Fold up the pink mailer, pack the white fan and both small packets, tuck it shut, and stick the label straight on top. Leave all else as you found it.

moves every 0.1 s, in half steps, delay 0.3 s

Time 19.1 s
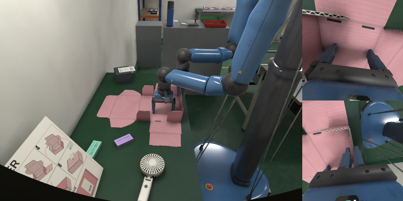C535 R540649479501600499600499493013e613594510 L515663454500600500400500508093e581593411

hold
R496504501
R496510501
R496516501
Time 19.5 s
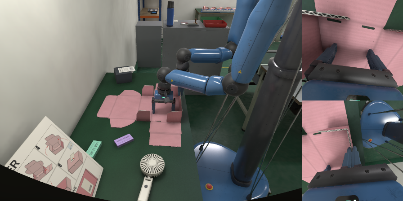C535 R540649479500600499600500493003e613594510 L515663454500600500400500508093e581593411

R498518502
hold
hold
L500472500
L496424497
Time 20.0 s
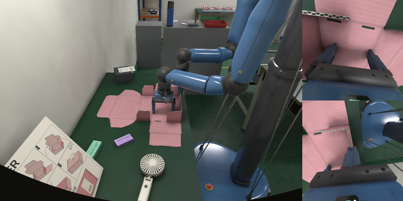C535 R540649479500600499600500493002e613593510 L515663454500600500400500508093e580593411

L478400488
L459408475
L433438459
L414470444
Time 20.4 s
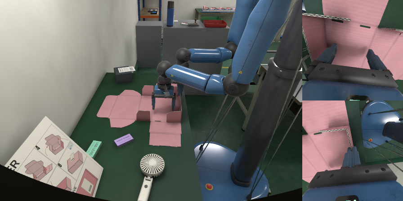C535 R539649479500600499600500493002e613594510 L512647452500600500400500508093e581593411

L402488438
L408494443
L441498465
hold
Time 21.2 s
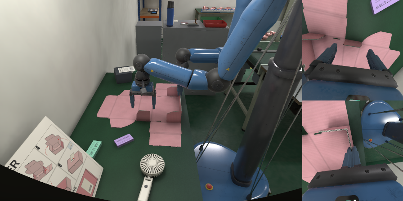C535 R539649479500600499600500493002e613594510 L489640437500600500400500508093e565590414

L496504501
L494504501
hold
hold
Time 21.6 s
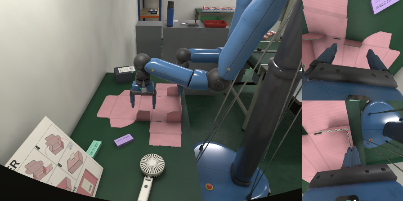C535 R539649479500600499600500493002e613594510 L489640438500600500400500508093e565590414

hold
L500538498
L505572497502498500500
L505576497
L504558499500500500500
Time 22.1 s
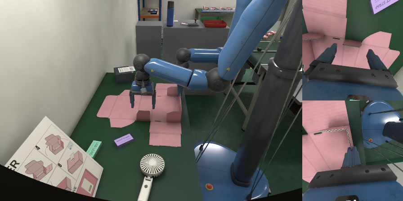C535 R539649479500600499600500493002e613594510 L488641438499600500400499508093e565590414

L510534500
L518510501
L516496500
L516490498
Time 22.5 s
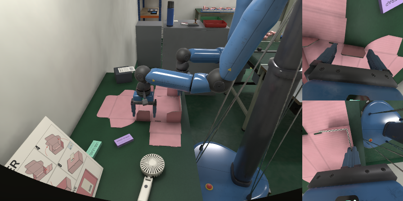C535 R539649479500600499600500493002e613594510 L491656437500600500400500507093e566591413

L521484497
L527476498
L535474497
L541476496
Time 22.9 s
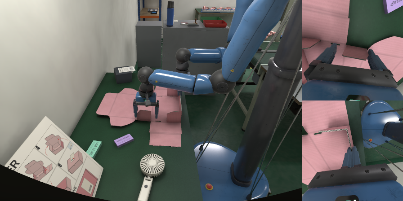C535 R539649479500600499600499493003e613594510 L493653437498600500400498507094e570592412

L545480497
L549486495
L549492495
L549498495
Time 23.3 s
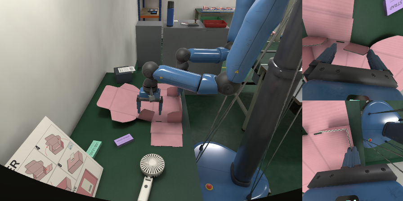C535 R539649479501600499600499494003e613594510 L499647437497600501400497507094e576593410

R500518500 L549504495
L547510495
L543514495
L539518496499500492494
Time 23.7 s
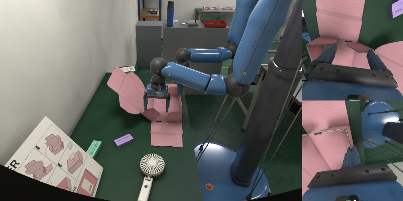C535 R539649479500600499600500494003e613594510 L508643436496600501400496507094e585594408

L529520498
L520518501499500492485
L512518500
L502514500
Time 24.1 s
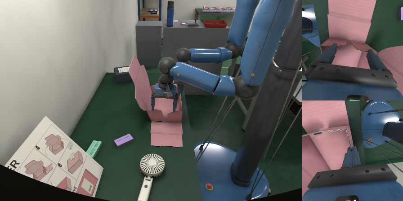C535 R539649479500600499600500494003e613594510 L515644435496600500400496507093e591594405

L500514500501500494500
hold
hold
hold
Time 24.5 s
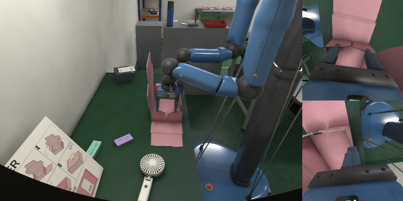C535 R539649479500600499600500494003e613594510 L517645436498600500400498507078e592594405

R498514500
R498510500502504498527
R498508500
R498506500
R498506500502502500500
hold
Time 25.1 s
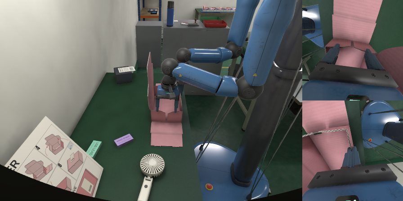C535 R540649479500600499600500494003e613594510 L517645436498600500400498507078e592594405

hold
R498494502500502500511
R495460509500506500500
R491430521500514500490
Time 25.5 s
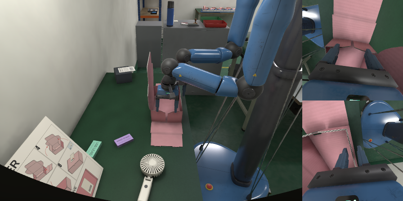C535 R540649479500600500600500493030e613594510 L517645436498600500400498507078e592594405

R482444554500536498500
R472476587500558498481
R471498595500566498500
R476510589502566498483
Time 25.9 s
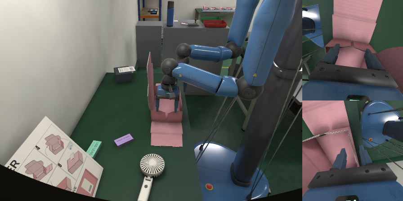C535 R538638485500600499598500479041e612594510 L517645436498600501400498507078e592594405

R480520588502568498500
R480526590502574500494
R480534592502578500500
R479538594502576500495
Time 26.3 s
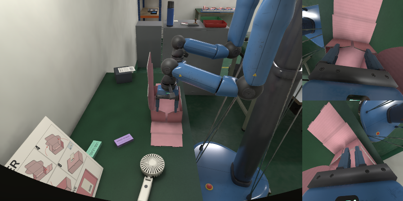C535 R534639503500600499579499439018e611594511 L517645436498600500400498507078e592594405

R478540592502570498500
R478540588500562498500
R474544591502558500500
R474544591502552500500
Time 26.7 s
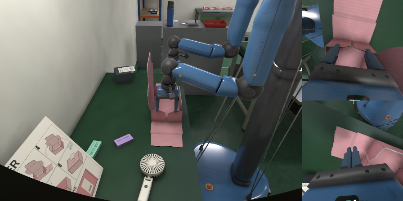C535 R530646523500600499534499406004e607593512 L517645436498600500400498507078e592594405

R483528560502532500500
hold
hold
hold
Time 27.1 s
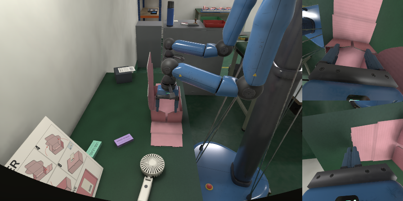C535 R525655543500600499493499400004e600592516 L517645436498600500400498507078e592594405

hold
R492526497
R489548492500498500500
R491546493
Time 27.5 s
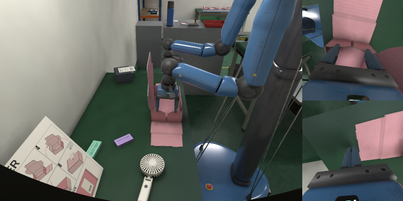C535 R525655543500600500493500400004e600592516 L517645436498600501400498507078e592594405

R495532493500498500500
R498516490
R498504486
R498500488
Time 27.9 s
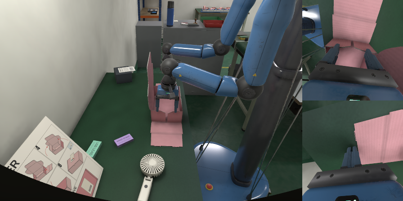C535 R524664541500600500494500400004e598592516 L517645436498600500400498507078e592594405

R497494491
R497484491
R498474490
R497466483494500499500
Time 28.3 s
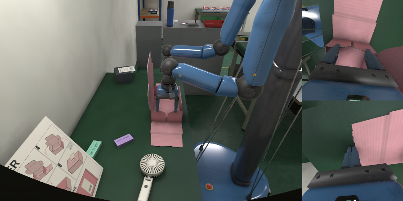C535 R524663540500600501494501400003e599592516 L517645436498600500400498507078e592594405

R497462477490500500500
R497464469488500500500
R496468463488500500500
R494472459490500500500
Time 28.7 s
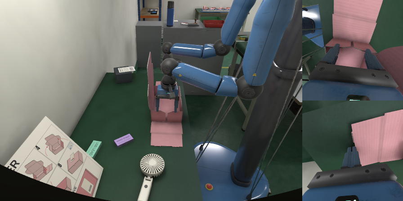C535 R524656539500600498494498400002e600592516 L517645436498600500400498507078e591594405

R496482463492500499500
R497504504
R499530544
R498562550496500501500
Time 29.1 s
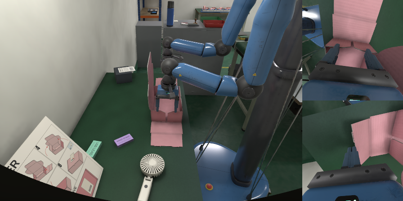C535 R524649533500600493494493400002e600592515 L517645436498600500400498507078e591594405

R499576532494500501500
R500552510490500500500
R497512493486500502500
R495484483484500502500
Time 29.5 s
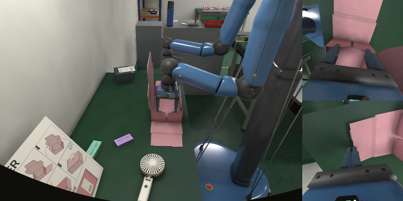C535 R524660541500599489494489401004e597592518 L517645436498600501400498507078e592594405

R497470477482500499512
R496464473486500500500
R497462469488500500533
R496462463484500500500
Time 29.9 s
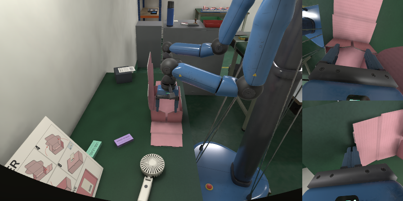C535 R524659539499598479494479402003e596591519 L517645436498600501400498507078e591594405

R497464457478500501540
R495470453469500501533
R496476449461500502536
R495486441455500501500
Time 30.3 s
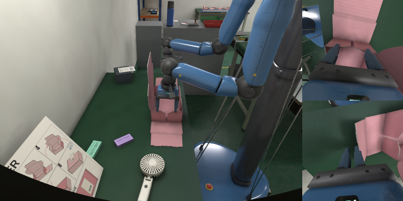C535 R523651532498595468495468405031e597591519 L517645436498600500400498507078e591594405

R494496434453500501517
R493506428455500501500
R495512430459500502500
R495508455473500502500
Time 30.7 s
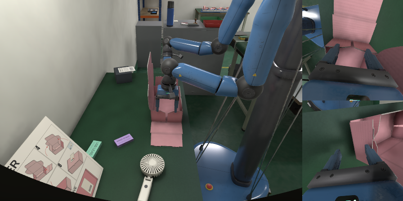C535 R523646519497578438496438422083e596591520 L517645436498600500400498507078e591594405

R497504483
R498502498
hold
R498502500500500498500
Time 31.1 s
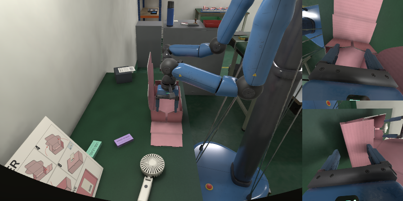C535 R522647509495564423497423436084e594591521 L517645436498600500400498507078e591594405

R499502496502500498488
R497500479506500499500
R498498461512500500477
R498494459525500498500
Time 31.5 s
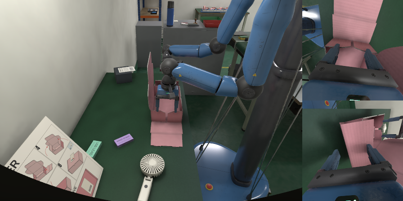C535 R522647509496564423496423436084e595591521 L517645436498600500400498507078e591594405

R498492463535500497490
R496492463541500498500
R494494459545500497500
R495498457547500497500
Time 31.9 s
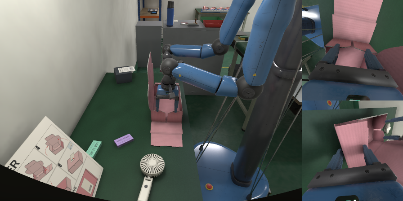C535 R522646501496577436495436423059e600592516 L517645436498600500400498507078e591594405

R492506460546502501492
R490524476541502510500
R487538492537502524495
R486548500530502531500
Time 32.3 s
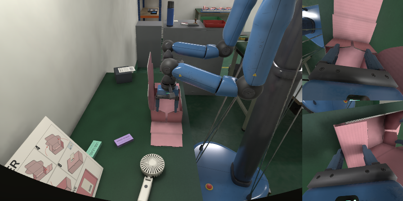C535 R521645492497594467494467406051e602593511 L517645436498600500400498507078e591594405

R486552500521504534489
R485546506519504535500
R487540504517506533490
R490526511517508523500
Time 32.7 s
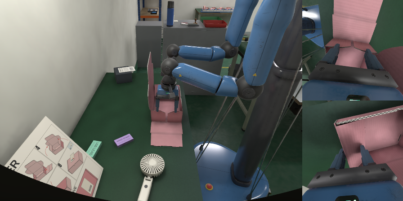C535 R519653493477597492496491401038e611593510 L517645436498600500400498507078e591594405

R496520514516506515490
R497518518515506508500
R499518518512508504500
R500514514508506501500
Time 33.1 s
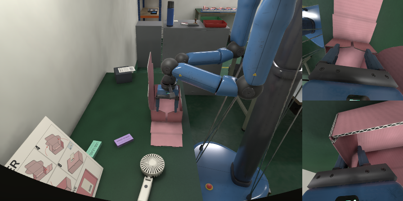C535 R518656495460592505493503400028e618594511 L517645436498600500400498507078e591594405

hold
hold
hold
hold
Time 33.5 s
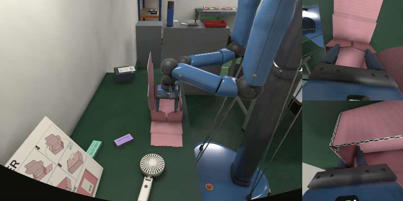C535 R518658497457589512490508401023e619594512 L517645436498600501400498507078e591594405

hold
hold
hold
hold
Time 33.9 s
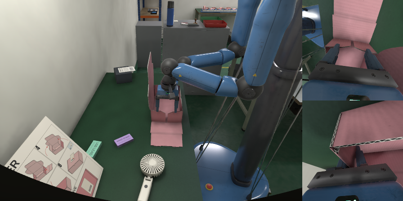C535 R518658497457589512489508401022e619594512 L517645436498600501400498507078e591594405

hold
hold
R498510510
R498512512
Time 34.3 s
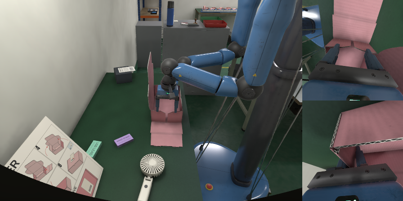C535 R518658497457589512489509401022e619594512 L517645436498600500400498507078e591594405

R498512510
hold
R499508508
hold
